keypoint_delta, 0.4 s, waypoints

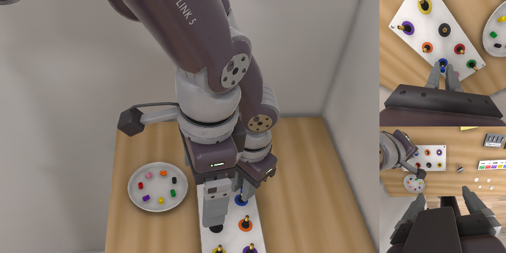R 21 460 325, 0 100 0, 23 0 -97, 94. L 109 660 459, 1 100 0, -65 0 76, 18. Camera 718, 0 72 69, 100 0 0

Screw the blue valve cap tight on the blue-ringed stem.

R500500500500500500500500500 L500500500486501470513500530
